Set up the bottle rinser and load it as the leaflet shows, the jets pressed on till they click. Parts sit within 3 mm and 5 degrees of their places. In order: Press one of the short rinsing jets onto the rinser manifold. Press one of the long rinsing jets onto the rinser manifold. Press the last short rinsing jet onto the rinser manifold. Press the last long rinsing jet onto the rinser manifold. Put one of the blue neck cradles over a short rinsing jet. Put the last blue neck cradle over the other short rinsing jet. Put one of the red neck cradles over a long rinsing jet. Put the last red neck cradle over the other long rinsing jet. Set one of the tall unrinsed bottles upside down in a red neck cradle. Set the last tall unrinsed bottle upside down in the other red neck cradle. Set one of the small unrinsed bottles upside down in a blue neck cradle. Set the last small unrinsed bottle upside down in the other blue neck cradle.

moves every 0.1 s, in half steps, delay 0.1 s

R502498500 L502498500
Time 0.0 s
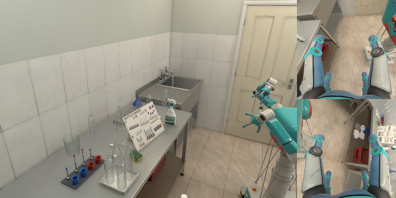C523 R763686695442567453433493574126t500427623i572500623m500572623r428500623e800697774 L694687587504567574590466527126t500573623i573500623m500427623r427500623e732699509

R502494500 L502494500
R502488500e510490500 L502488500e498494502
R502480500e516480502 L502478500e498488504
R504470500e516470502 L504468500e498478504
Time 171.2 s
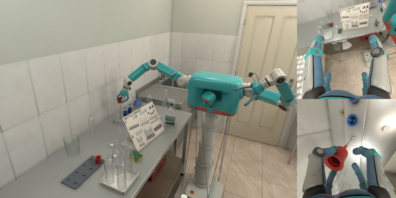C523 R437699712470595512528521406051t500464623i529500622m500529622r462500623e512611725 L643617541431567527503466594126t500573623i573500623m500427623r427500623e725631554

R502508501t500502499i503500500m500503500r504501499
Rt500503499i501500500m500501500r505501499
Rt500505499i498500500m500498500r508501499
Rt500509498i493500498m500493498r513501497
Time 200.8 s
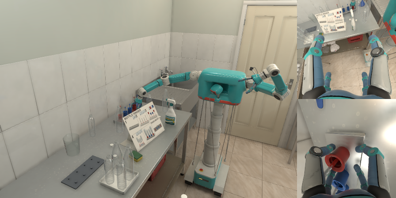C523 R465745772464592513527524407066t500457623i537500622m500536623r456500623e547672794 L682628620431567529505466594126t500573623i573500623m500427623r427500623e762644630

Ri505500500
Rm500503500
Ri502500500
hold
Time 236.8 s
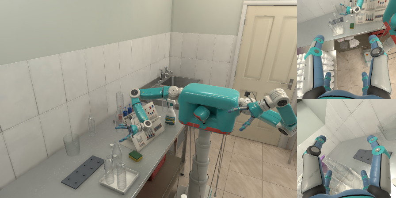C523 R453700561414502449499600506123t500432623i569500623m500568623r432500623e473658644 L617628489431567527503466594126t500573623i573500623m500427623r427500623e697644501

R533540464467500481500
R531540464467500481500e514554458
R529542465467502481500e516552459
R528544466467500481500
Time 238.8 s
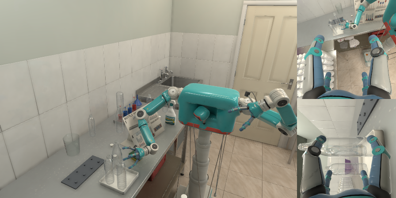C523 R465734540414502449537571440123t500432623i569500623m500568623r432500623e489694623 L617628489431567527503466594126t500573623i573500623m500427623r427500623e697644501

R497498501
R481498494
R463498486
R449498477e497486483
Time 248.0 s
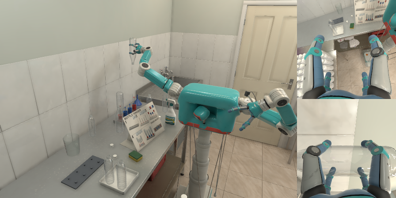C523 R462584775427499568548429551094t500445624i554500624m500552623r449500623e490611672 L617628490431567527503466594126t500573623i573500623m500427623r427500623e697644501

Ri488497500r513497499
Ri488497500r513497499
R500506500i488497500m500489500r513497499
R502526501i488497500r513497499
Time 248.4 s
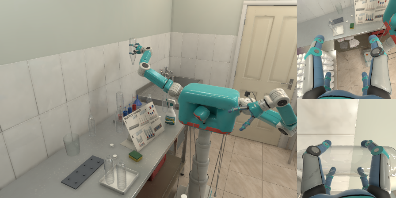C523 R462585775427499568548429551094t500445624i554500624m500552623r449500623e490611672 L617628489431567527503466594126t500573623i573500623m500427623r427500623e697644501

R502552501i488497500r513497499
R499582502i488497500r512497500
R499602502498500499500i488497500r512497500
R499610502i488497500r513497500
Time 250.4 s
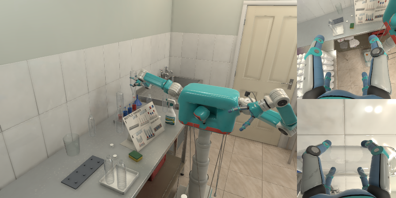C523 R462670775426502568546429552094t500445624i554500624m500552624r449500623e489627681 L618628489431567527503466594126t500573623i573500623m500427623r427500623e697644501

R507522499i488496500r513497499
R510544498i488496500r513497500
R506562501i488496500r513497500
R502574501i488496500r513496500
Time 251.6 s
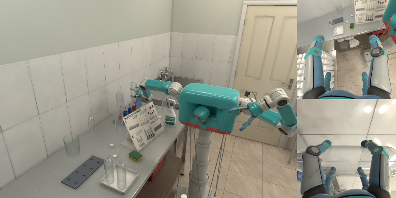C523 R464702775426502567546428553094t500445624i554500624m500552624r449500623e493648689 L617628489431567527503466594126t500573623i573500623m500427623r427500623e697644501

R500516500t500509500i488496500r513496499
R500514500i488496500r513496499
R500512500498500499500i488496500r513496499
R500510500i488496500r513496499
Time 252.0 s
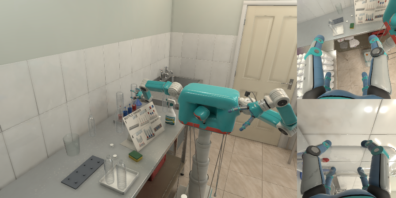C523 R464706775426502567546428553093t500445624i554500624m500552624r449500623e494651690 L618628490431567527503466594126t500573623i573500623m500427623r427500623e697644501

Ri488496500r513496500
Ri488496500r513496500
Ri488496500r513496499
Ri488496500r513496499
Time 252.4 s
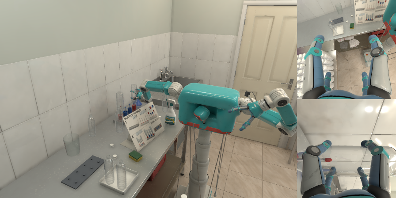C523 R464707775426503567545428553093t500445624i553500624m500552624r449500623e494652690 L618628490431567527503466594126t500573623i573500623m500427623r427500623e697644501

Ri488496500r513496499
Ri488496500r513496499
Ri488496500r513496499
R501498498i488496500r513496499
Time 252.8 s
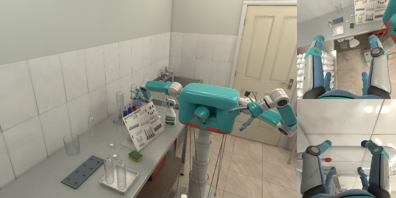C523 R464707775426503567545428553093t500445624i553500624m500552624r449500623e494652690 L618628490431567527503466594126t500573623i573500623m500427623r427500623e697644501

Ri488496500r513496500
Ri488496500r513496500
Ri488496500r513496499
Rt500507500i490497500m500492500r512497499
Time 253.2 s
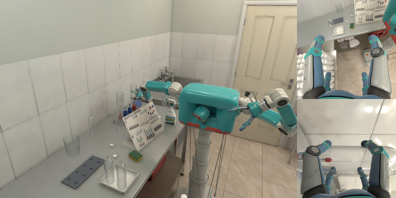C523 R464707775426503567545428553093t500446624i553500624m500552624r449500623e494652690 L618628490431567527503466594126t500573623i573500623m500427623r427500623e697644501

Rt500503500i496499500m500497500r505499500
Rt500499500i501500500m500501500r499500500
Rt500498500i502500500m500502500r498500500
Rt500497500i503500500m500503500r497500500
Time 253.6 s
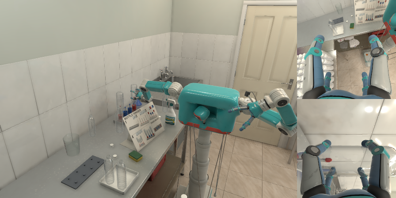C523 R464707775426503567545428553096t500444623i555500623m500554624r447500623e494652690 L618628489431567527503466594126t500573623i573500623m500427623r427500623e697644501

R502498501500500500500t500496500i504500500m500504500r496500500
Rt500490500i511500500m500511500r488500500
Rt500489500i514500500m500512500r483500500
Rt500493500i508500500r489500500
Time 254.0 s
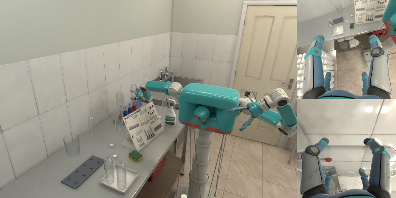C523 R464707775426503567545428553112t500436624i563500624m500562624r438500624e494652690 L618628489431567527503466594126t500573623i573500623m500427623r427500623e697644501

Rr497500499
Rr501500500
Rr501500500
hold
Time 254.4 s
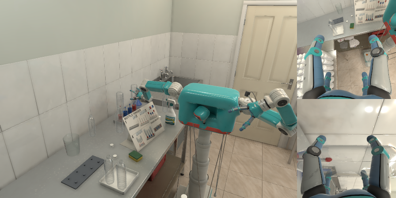C523 R464707775426503567545428553123t500431624i569500624m500568624r431500623e494652690 L618628489431567527503466594126t500573623i573500623m500427623r427500623e697644501

R500498500
R501498498
R510498491
R522498481
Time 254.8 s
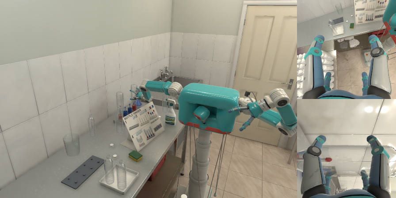C523 R464707774426503567545428553123t500431624i568500624m500568624r431500623e494652690 L618628489431567527503466594126t500573623i573500623m500427623r427500623e697644501

R539498467e496480498
R553496455
R552474457
R539448467
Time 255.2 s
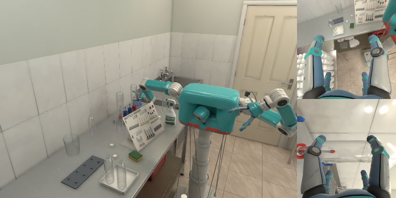C523 R473706766426503567545428553123t500431624i568500624m500568624r431500623e493648689 L618628489431567527503466594126t500573623i573500623m500427623r427500623e697644501

R523420482
R509402495
R500406500
R499422502
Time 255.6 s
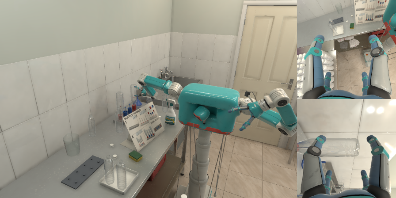C523 R477689763426503568546428553123t500431624i568500624m500568624r431500623e490636685 L618628489431567527503466594126t500573623i573500623m500427623r427500623e697644501

R501452503
hold
hold
R500500500
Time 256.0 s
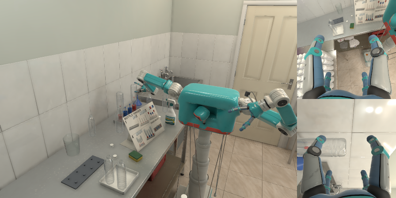C523 R477681763426503568546428553123t500431624i568500624m500568624r431500623e489629681 L618628489431567527503466594126t500573623i573500623m500427623r427500623e697644501

hold
R500498500
hold
hold
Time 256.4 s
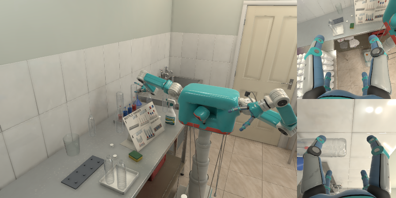C523 R477681763426503568546428553123t500431624i568500624m500568624r431500623e489629681 L618628489431567527503466594126t500573623i573500623m500427623r427500623e697644501

hold
hold
R497490501503500499500
R488472501507498499500
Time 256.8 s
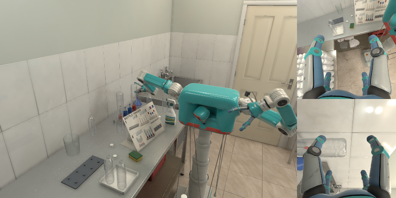C523 R477681763426503568546428553123t500431624i568500624m500568624r431500623e489629681 L618628489431567527503466594126t500573623i573500623m500427623r427500623e697644501

R479446504515496496500
R469420501522494494500
R460398496529494493500
R454374491536492492500
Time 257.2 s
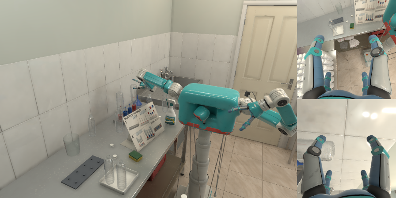C523 R471668763424497565542421544123t500431624i568500624m500568624r431500623e488624678 L618628490431567527503466594126t500573623i573500623m500427623r427500623e697644501

R449356482542492490500
R446336469549494489500
R445322452555494489500e504432427
R449314433557494490500e510432419
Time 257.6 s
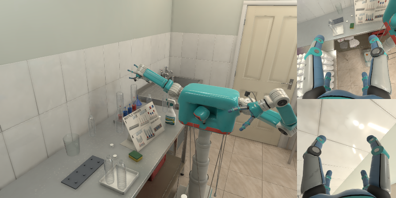C523 R460636758420483557532407518123t500431624i568500624m500568624r431500623e487612667 L617628490431567527503466594126t500573623i573500623m500427623r427500623e697644501

R453308418561496492500e514436410
R459310401563498491500e518446401
R464314383565500492500e522454396
R472324370563500495500e527462394
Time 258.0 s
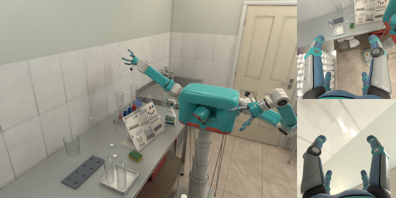C523 R449595739416467543524406476123t500431624i568500624m500568624r431500623e490598648 L617628489431567527503466594126t500573623i573500623m500427623r427500623e697644501

R482338358563502497500e531472396
R490354354560502498500e533482396
R499370355556504501500e534490403
R503390359552504501500e535496411
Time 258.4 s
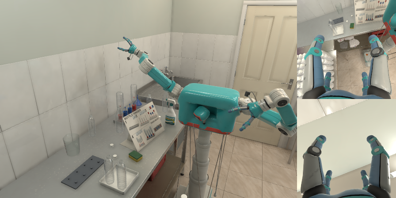C523 R445562709415454526521425437123t500431624i568500624m500568624r431500623e496592625 L618628489431567527503466594126t500573623i573500623m500427623r427500623e697644501

R508408368545504502500e536502420
R512426383539504502500e532506433
R513442401533502504500e529508445
R511458422527502503500e523506458
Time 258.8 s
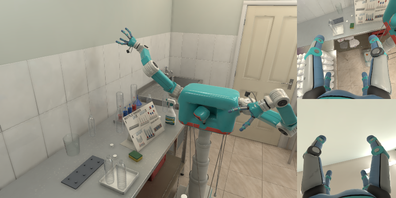C523 R446543681416448513519449416123t500431624i568500624m500568624r431500623e504592608 L617628489431567527503466594126t500573623i573500623m500427623r427500623e697644501

R509470445518502504500e516506470
R507482470510502502500e510504483
R504492491e503502493
hold
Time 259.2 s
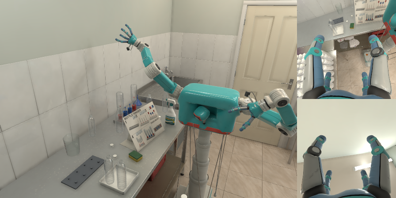C523 R447538670417445508518460410123t500431624i568500624m500568624r431500623e507593601 L617628489431567527503466594126t500573623i573500623m500427623r427500623e697644501

R501498503
hold
Rt500503500i498500500m500498500r503500500
R502498496497502503500t500505500i496500500m500496500r505500500
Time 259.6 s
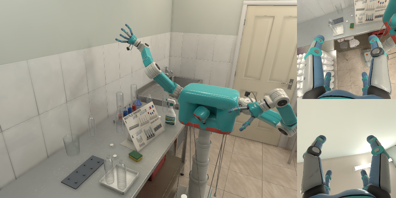C523 R447538670417445507518460410123t500431624i568500624m500568624r432500623e507593600 L617628489431567527503466594126t500573623i573500623m500427623r427500623e697644501

R500500489490508509500
R501522468485512515500t500503499i497500499m500497499r504500499
R502552446480514520500t500502500i497500500m500497500r503500500
R501576433478512519500i499500500m500500499r501500500e510608408
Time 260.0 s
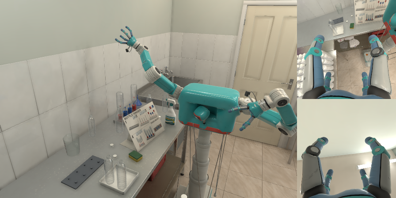C523 R448541665422439517516455412113t500437623i563500624m500563623r438500623e507599594 L618628490431567527503466594126t500573623i573500623m500427623r427500623e697644501

R501588433479508517500t500503501i494500501m500494501r507500501e518616416
R504592436482504516500t500501500i499500500m500499500r501500500e521620428
R506592437483500514500t500502500i497500500m500496501r504500501
R506592437485498513500t500500499i501500499m500501499r497500499
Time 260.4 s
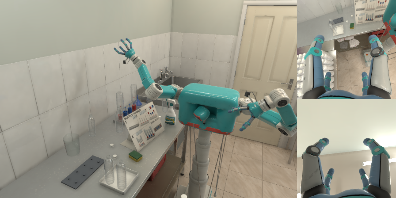C523 R449557652431433529518446418107t500439624i560500624m500560624r441500624e510623576 L617628489431567527503466594126t500573623i573500623m500427623r427500623e697644501

R504590436486496511500e534628463
R503590438486492511500e545622472
R503592438484490511500r499500500e549626484
R505592439485490509500m500501500
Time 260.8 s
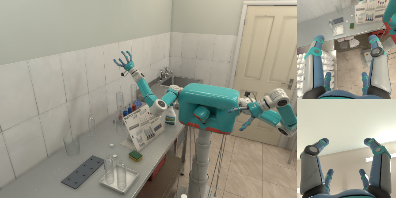C523 R450580637437430534528440425108t500439623i561500623m500561623r439500623e518650568 L617628489431567527503466594126t500573623i573500623m500427623r427500623e697644501

R503590438486488507500
R503590438486484507500
R505592439484484506500
R505592439484482506500
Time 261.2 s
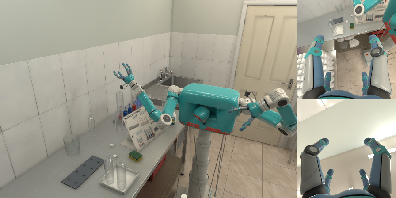C523 R450597625438429535537435434109t500439623i561500623m500561623r439500623e528678570 L617628489431567527503466594126t500573623i573500623m500427623r427500623e697644501

R503592438485480504500
R503592440483478503500
R504592441484478502500e526594584
R504592441484478502500e524580583
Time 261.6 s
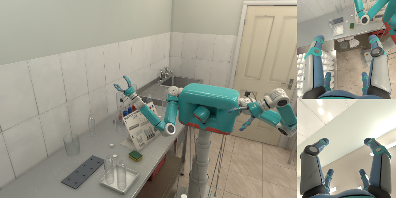C523 R451619609435431533550429451109t500439623i561500623m500562623r439500623e538702583 L617628489431567527503466594126t500573623i573500623m500427623r427500623e697644501

R504594441482476501500e524564574
R504592441483474499500e523548563
R505590439483472499500
R505588439481470498500
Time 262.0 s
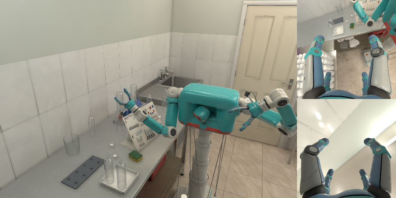C523 R451640595430435528558424470109t500439623i561500623m500562623r439500623e543716598 L617628489431567527503466594126t500573623i573500623m500427623r427500623e697644501

R503590440482468496500
R503590440481468494500
R504586443482468492500
R504584443482466492500
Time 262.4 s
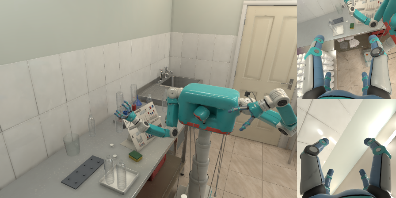C523 R451660582422440519560420495109t500439623i561500623m500562623r439500623e547722607 L617628489431567527503466594126t500573623i573500623m500427623r427500623e697644501

R504580447482466492500
R503578449483468490500
R503576449483468488500
R502572451486466487500e494510524
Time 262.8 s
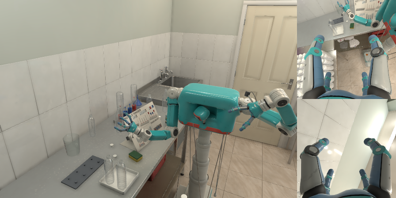C523 R452678569415447506553418520109t500439623i561500623m500562623r439500623e548724612 L617628489431567527503466594126t500573623i573500623m500427623r427500623e697644501

R501570452486466487500e489510524
R501568454487466485500e488506521
R501566454488466484500e489504519
R502564457488466484500e487504518
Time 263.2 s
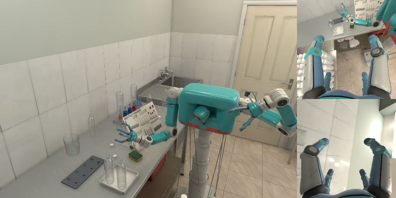C523 R451693558411455489537416540109t500439623i561500623m500562623r439500623e547726617 L617628489431567527503466594126t500573623i573500623m500427623r427500623e697644501

R502562457488468482500e484506517
R501558459490468483500e479504517
R501558459491466481500
R500556461493466482500
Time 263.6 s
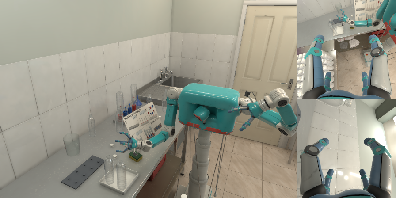C523 R451706549411464473518417552109t500439623i561500623m500562623r439500623e543727621 L617628489431567527503466594126t500573623i573500623m500427623r427500623e697644501

R497554462493468482500
R497550463496468481500
R498548464496466479500
R498546466496466479500
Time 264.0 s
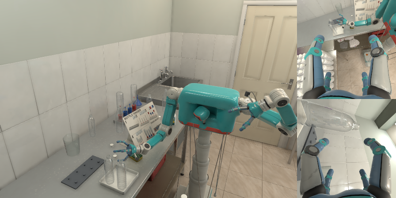C523 R451720539417476450489419558109t500439623i561500623m500562623r439500623e537727624 L617628489431567527503466594126t500573623i573500623m500427623r427500623e697644501

R498544466498466479500
R495538467500468480500
R495536467501468478500
R495528472503468479500
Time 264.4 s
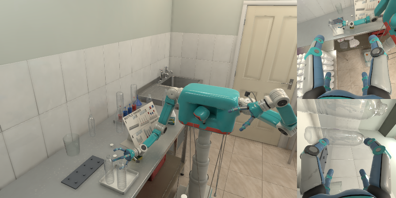C523 R450730531429487431463423553109t500439623i561500623m500562623r439500623e527725627 L617628489431567527503466594126t500573623i573500623m500427623r427500623e697644501

R493522475504468480500
R493514482503474484500
R493506490503482488500
hold
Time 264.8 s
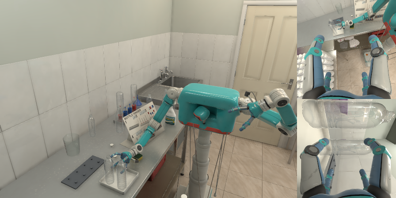C523 R449735526442496418445428542109t500439623i561500623m500562623r439500623e513719630 L617628489431567527503466594126t500573623i573500623m500427623r427500623e697644501

R500496500501496498500
hold
hold
R489498484
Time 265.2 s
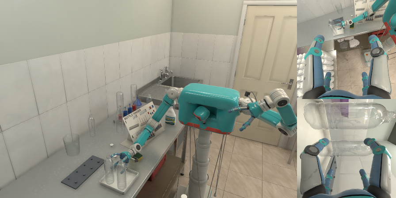C523 R449735525446499416441429539109t500439623i561500623m500562623r439500623e510717631 L618628489431567527503466594126t500573623i573500623m500427623r427500623e697644501

R478496466500502500500
R466494452
R465498450
R468496453
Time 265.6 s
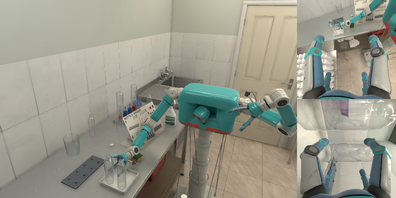C523 R443735517446498416441429539109t500439623i561500623m500562623r439500623e506712624 L617628489431567527503466594126t500573623i573500623m500427623r427500623e697644501

R475496463
R485494480
hold
hold
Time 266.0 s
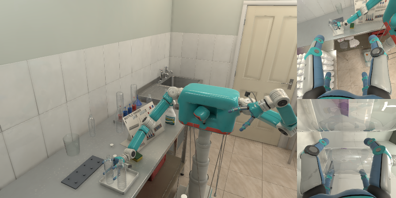C523 R439735510446499416441429539109t500439623i561500623m500562623r439500623e502704611 L617628489431567527503466594126t500573623i573500623m500427623r427500623e697644501

hold
hold
hold
Rt500505500i495500500m500494500r505500500
